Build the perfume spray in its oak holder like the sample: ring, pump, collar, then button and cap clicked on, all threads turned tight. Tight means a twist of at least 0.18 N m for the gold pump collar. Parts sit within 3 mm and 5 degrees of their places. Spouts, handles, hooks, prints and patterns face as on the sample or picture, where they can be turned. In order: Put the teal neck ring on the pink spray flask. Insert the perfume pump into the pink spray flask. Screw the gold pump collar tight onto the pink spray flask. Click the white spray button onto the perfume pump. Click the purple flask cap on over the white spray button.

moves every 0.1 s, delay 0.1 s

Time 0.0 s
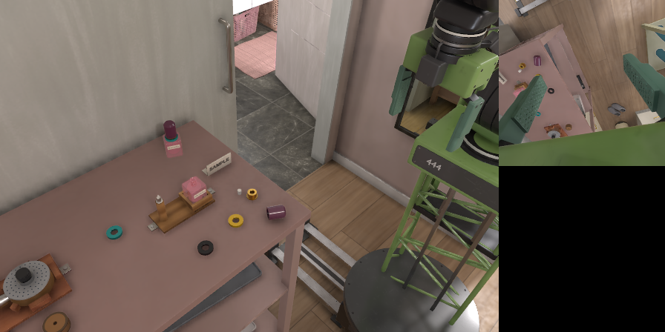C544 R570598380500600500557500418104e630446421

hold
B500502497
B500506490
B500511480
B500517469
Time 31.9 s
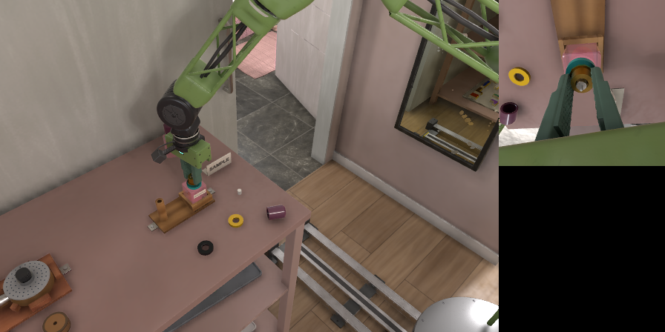C544 R461687435500600499427501568024e536538418

R500502501500540500500
R500502501500540500500
R500502501501540500500
R500502501501538500500
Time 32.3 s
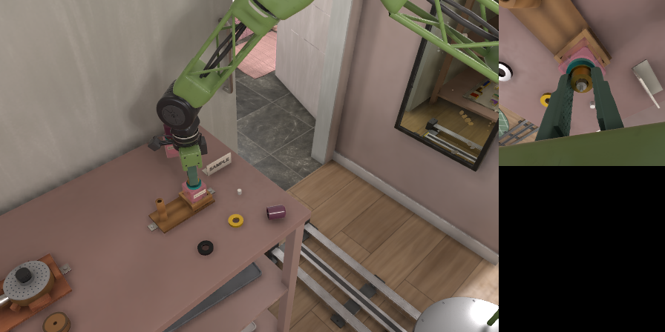C544 R461687435501600499479501598024e536538418

R501502501501524501500
hold
R501502500501501500500
hold
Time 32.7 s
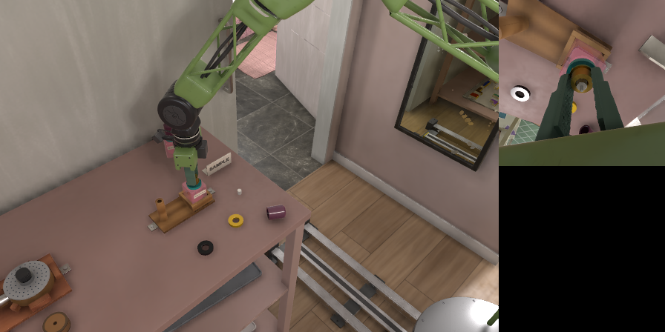C544 R461687435500600499508501600024e536538418

R500502501501500500511
hold
hold
hold
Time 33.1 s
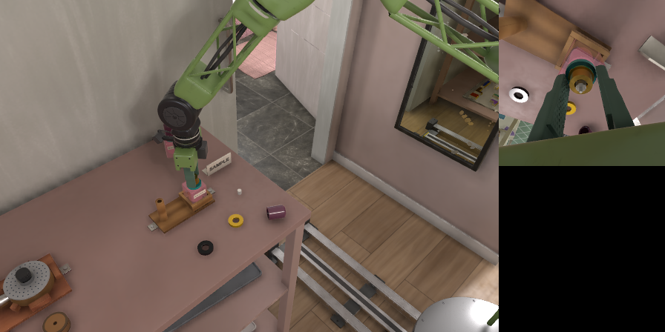C544 R461687435500600500508500600035e536538418

R500500500500498500500
R500500500500483500500
R500500500500468500500
R500500500500461500500
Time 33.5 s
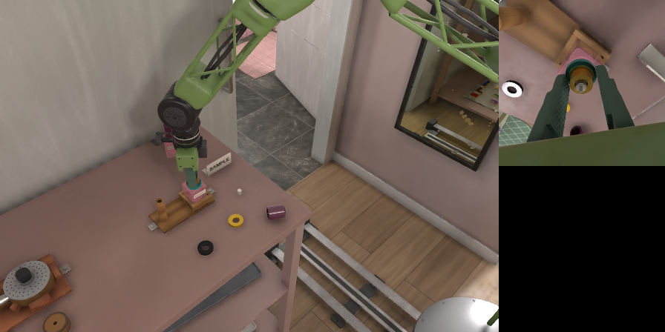C544 R461687435500600500490500599035e536538418

R500500500500460499500
R500500500500460499500
R500500499500460500500
R500500500500461500500
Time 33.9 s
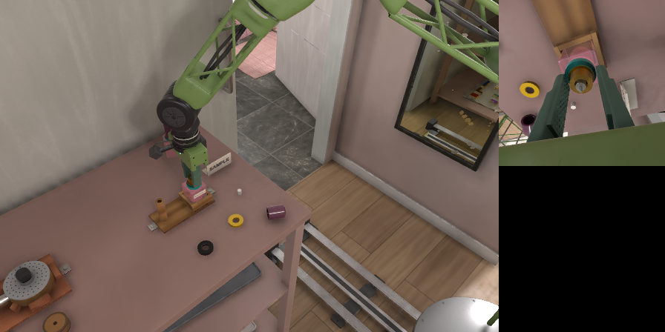C544 R461687435500600500434500576035e536538418

R500499500499461500500
R500500500499460500500
R500500500500460500500
R500500500500460500500
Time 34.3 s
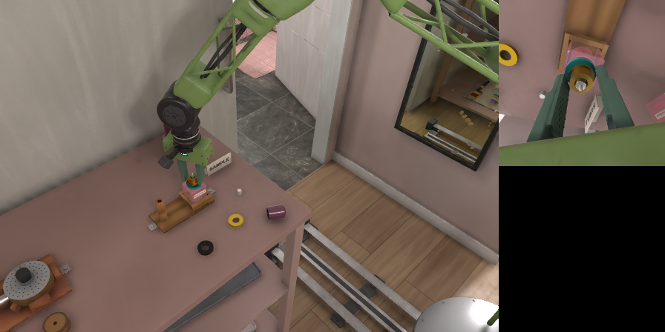C544 R461687435500600500403500525035e536538418

R500500500500460500500
R500500500500460500500
R500500500500460500500
R500500500500460500500
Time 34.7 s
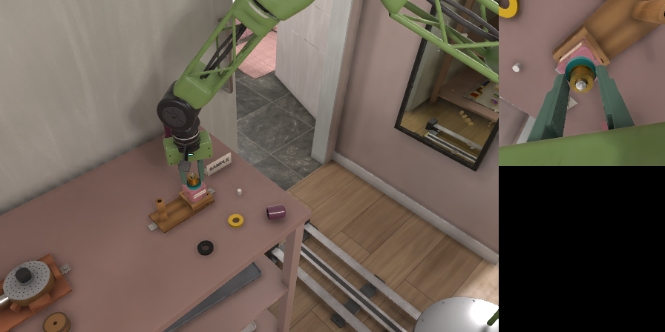C544 R461687435500600500407500464035e536538418

R500500500500461500500
R500500500500461500500
R500500500500460500500
R500500500500460500500
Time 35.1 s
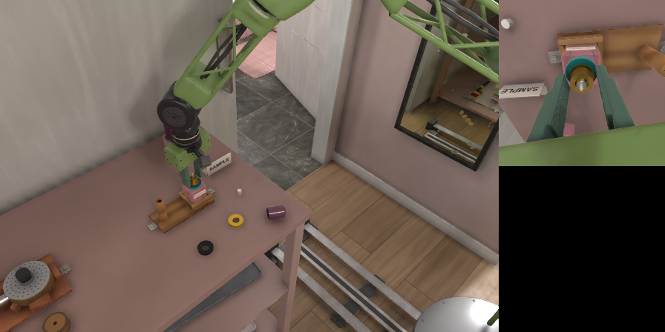C544 R461687435500600500444500417035e536538418

R500500500500460500500
R500500500500460500500
R500500500500460500500
R500500500500460500500
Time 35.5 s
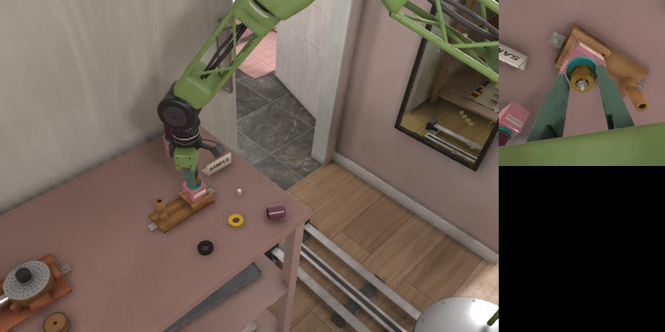C544 R461687435500600500502500400035e536538418

R500500500500460500500
R500500500500460500500
R500500500500460500500
R500500500500461500500
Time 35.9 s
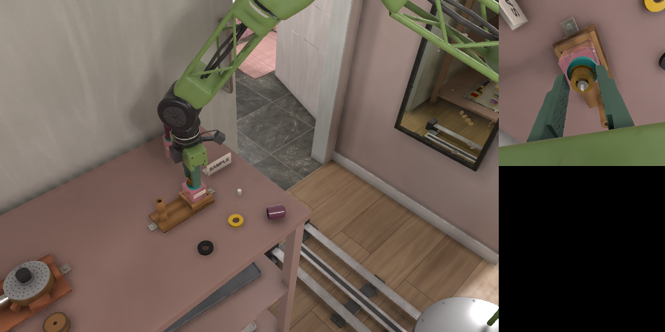C544 R461687435500600500559500420035e536538418

R500499500500461500500
R500499500500460500500
R500500500500460500500
R500501500500460500500
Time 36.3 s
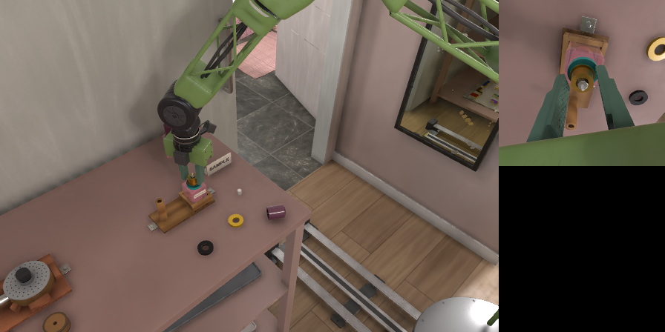C544 R461687435500600500595500468035e536538418

R500500500500460500500
R500500500500460500500
R500500500500460500500
R500500500500460500500
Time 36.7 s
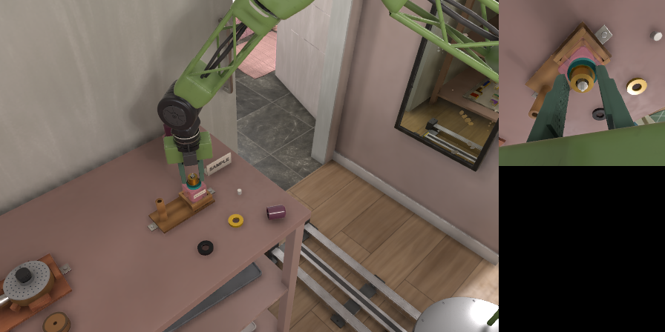C544 R461687435500600500596500528035e536538418

R500500500500461500500
R500500500500461500500
R500500500500460500500
R500500500500463500500
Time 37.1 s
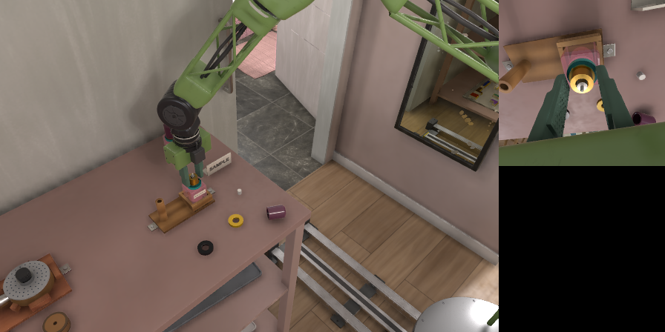C544 R461687435500600500563500578035e536538418

R500500500500477500500
R500500500500492500500
hold
R500500500500500500465
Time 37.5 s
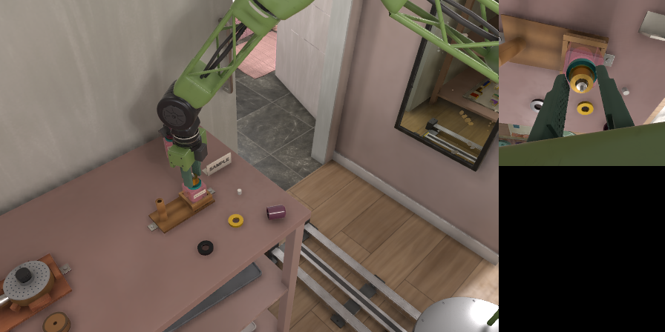C544 R461687435500600500538500593035e536538418

R500500500
hold
hold
hold
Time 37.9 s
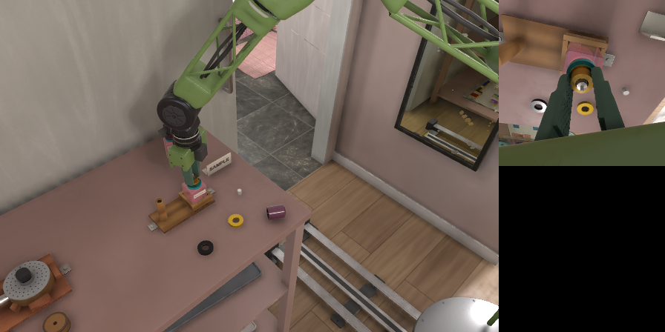C544 R461687435500600500538500593025e536538418

hold
R500500500500503500500
R500500500500517500500
R500500500500532500500
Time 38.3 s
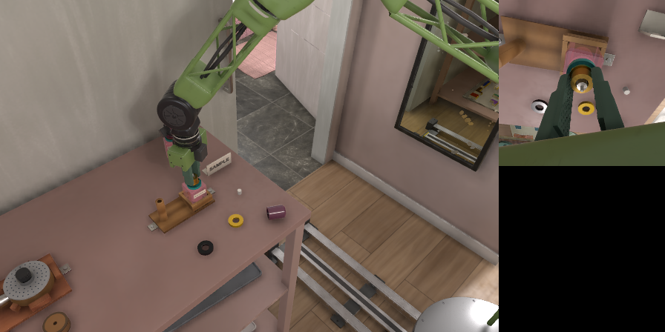C544 R461687435500600500543500590025e536538418

R500500500500539500500
R500500500500540500500
R500500500500540500500
R500500500500540500500
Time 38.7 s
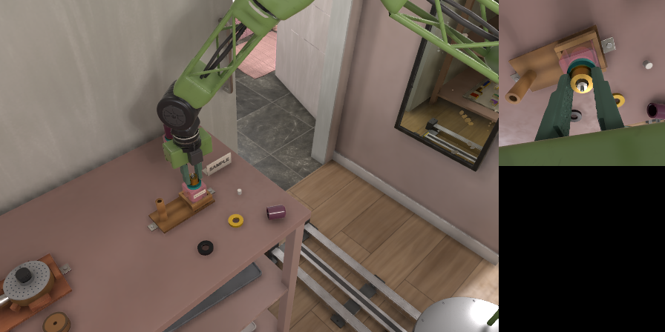C544 R461687435500600500586500552025e536538418

R500500500500540500500
R500500500500540500500
R500500500500540500500
R500500500500540500500
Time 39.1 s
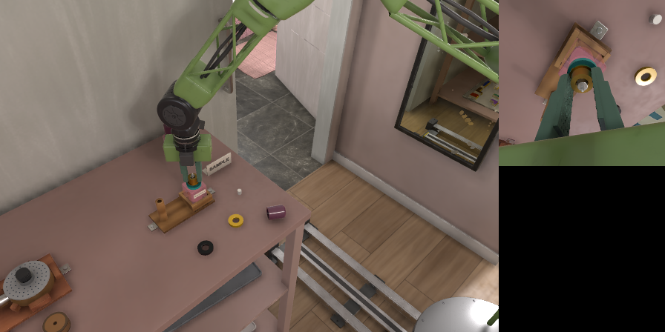C544 R461687435500600500600500493025e536538418

R500500500500540500500
R500500500500540500500
R500500500501540500500
R500500500501540500500
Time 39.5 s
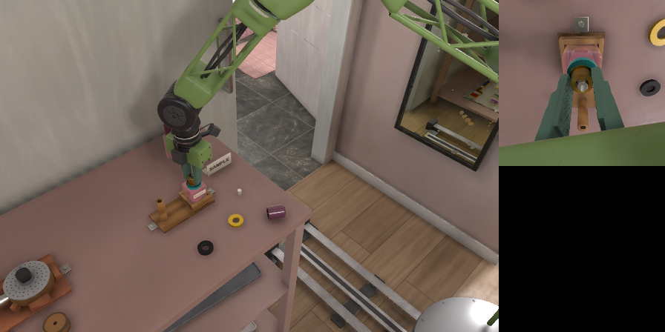C544 R461687435500600500577500437025e536538418

R500500500500540500500
R500500500500540500500
R500500500500540500500
R500500500500540500500
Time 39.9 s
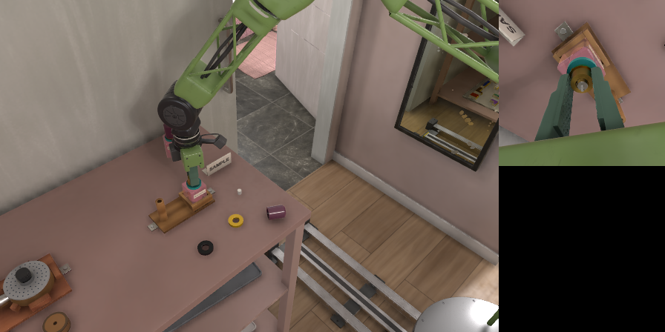C544 R461687435500600500527500404025e536538418

R500500500500540500500
R500500500500540500500
R500500500500540500500
R500500500500540499500
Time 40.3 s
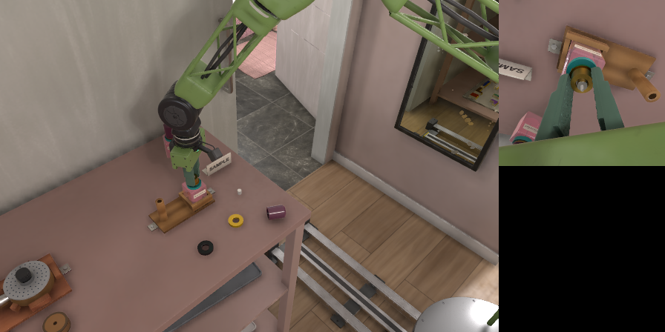C544 R461687435500600500466500406025e536538418

R500500500500540499500
R500500501500540500500
R500500501500540500500
R500500500500539500500
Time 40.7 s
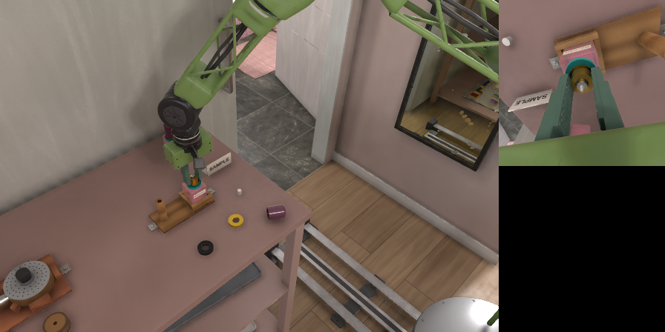C544 R461687435500600499418500443025e536538418

R500500500501539500500
R500500500501540500500
R500500500500540500500
R500500501500540500500
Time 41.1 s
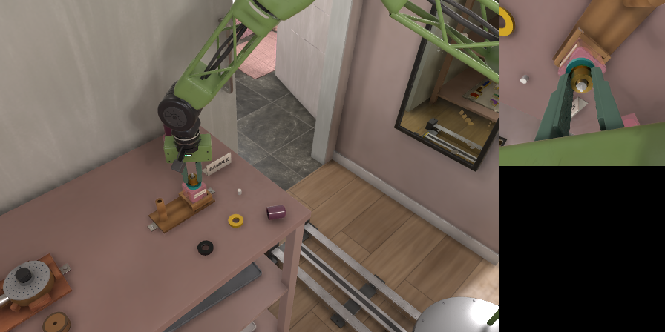C544 R461687435500600500400500500025e536538418

R500500501500540499500
R500500500500540499500
R500500500500540500500
R501500500500540500500
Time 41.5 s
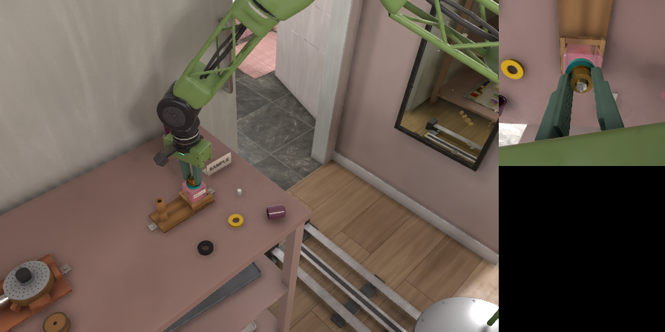C544 R461687435500600500418500557025e536538418

R501500500500540500500
R500500500500540500500
R500500500500540500500
R500500500500540500500
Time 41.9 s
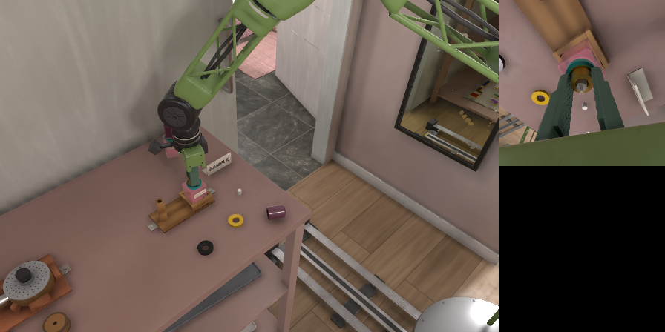C544 R461687435500600500466500594025e536538418

R500500500500537500500
R500500500500523500500
R500500500500508500500
hold
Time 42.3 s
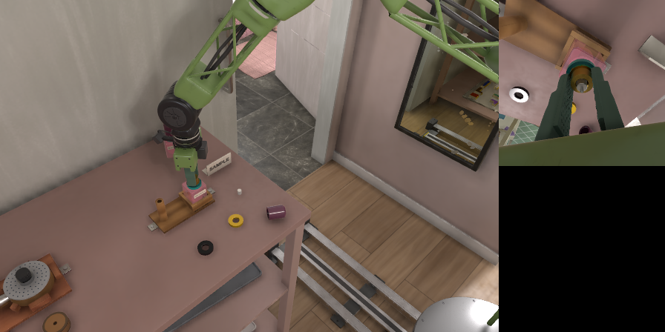C544 R461687435500600500509500600025e536538418

hold
R500500500500500500510
hold
hold
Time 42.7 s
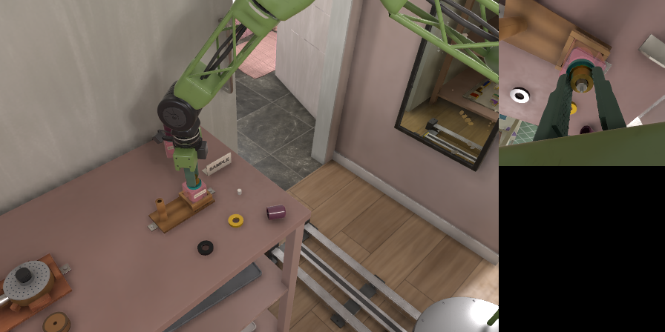C544 R461687435500600500509500600032e536538418

hold
R500500500500491500500
R500500500500474500500
R500500500500463500500
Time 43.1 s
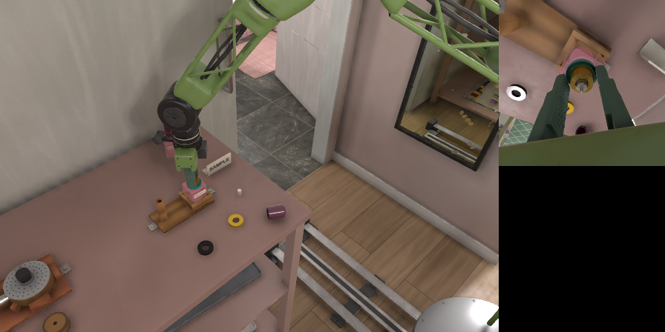C544 R461687435500600500498500600035e536538418

R500500500500461500500
R500500500500460500500
R500500500500460500500
R500500500500460500500
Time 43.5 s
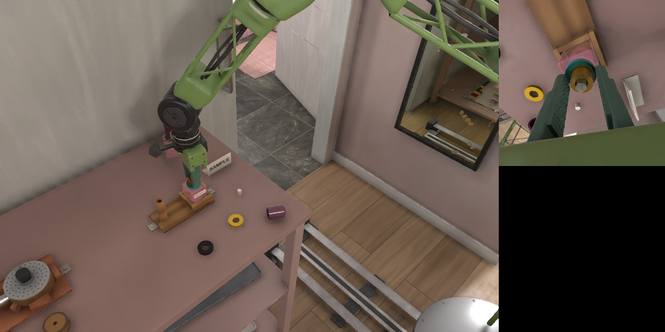C544 R461687435500600500441500581035e536538418

R500500500500460500500
R500500500500460500500
R500500500500460499500
R500500500500460499500
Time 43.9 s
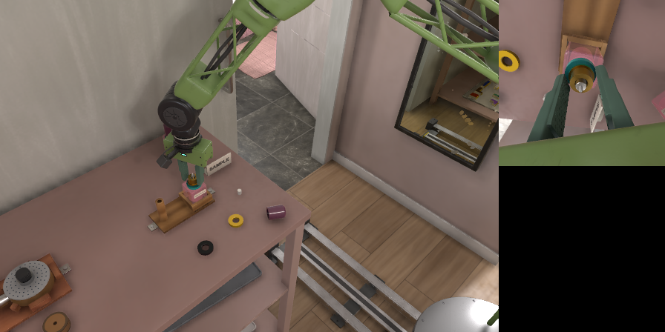C544 R461687435500600500405500532035e536538418

R500500500500460500500
R500500500499460500500
R500500500499461500500
R500500500500461500500
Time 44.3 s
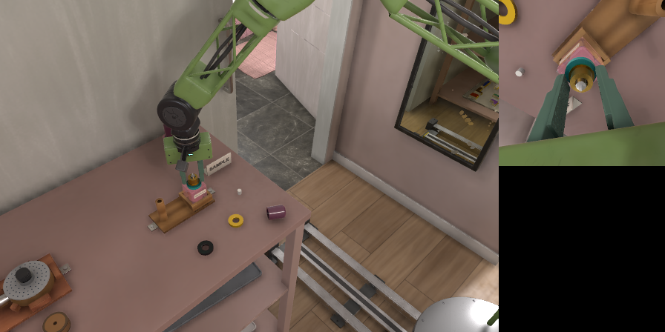C544 R461687435500600500404500472035e536538418

R500499500500460500500
R500500500500460500500
R500501500500460500500
R500500500500460500500
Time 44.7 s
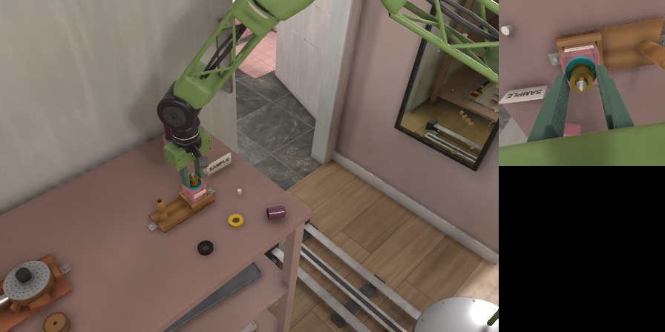C544 R461687435500600500437500422035e536538418

R500499500500460500500
R500500500500460500500
R500500500500460500500
R500500500500460500500
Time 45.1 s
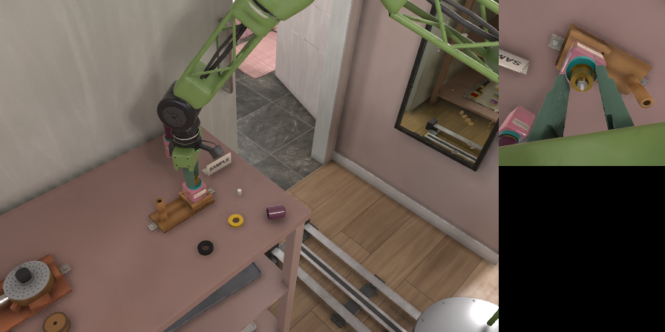C544 R461687435500600500494500400035e536538418

R500500500500460500500
R500500500500460500500
R500500500500460500500
R500500500500461500500
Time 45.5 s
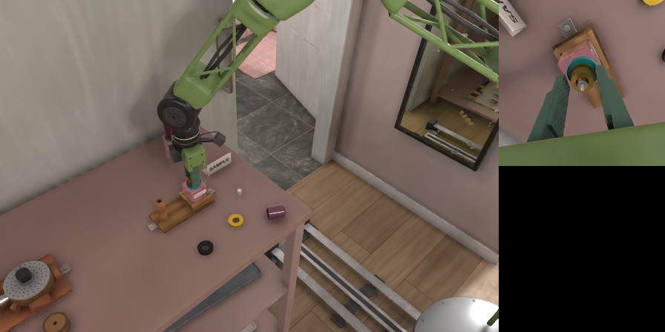C544 R461687435500600500553500415035e536538418

R500500500500461500500
R500500500500460500500
R500500500500460500500
R500500500500460500500
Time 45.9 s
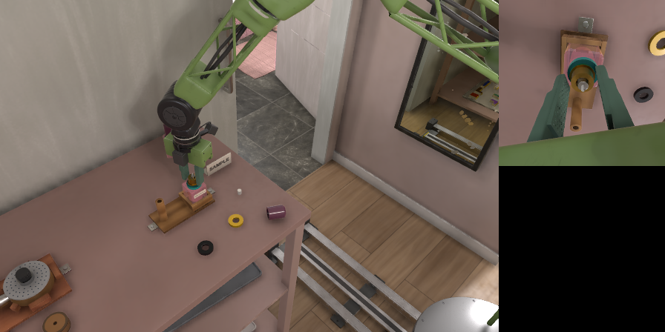C544 R461687435500600500592500460035e536538418

R500500500500460500500
R500500500500460500500
R500500500500460500500
R500500500500460500500
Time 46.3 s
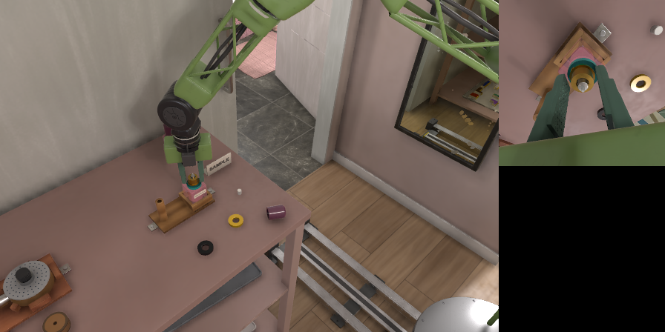C544 R461687435500600500598500521035e536538418

R500500500500460500500
R500500500500460500500
R500500500500460500500
R500500500500460500500
